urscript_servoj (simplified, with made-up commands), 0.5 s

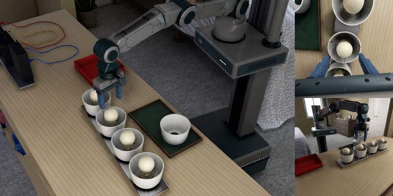R joints -21 70 -12 32 12 79 85, 745 223 184, 0 0 -100, 94 34 0, 72. Torso joints 591. Camera 1050 1220 1087, -32 -69 -65, -91 42 0
servoj([-0.3721, 1.2153, -0.2155, 0.5605, 0.2047, 1.3731, 1.4751])
rq_move(88)
set_torso([0.591])

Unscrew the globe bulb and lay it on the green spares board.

servoj([-0.3679, 1.2591, -0.2069, 0.6019, 0.2106, 1.2804, 1.4617])
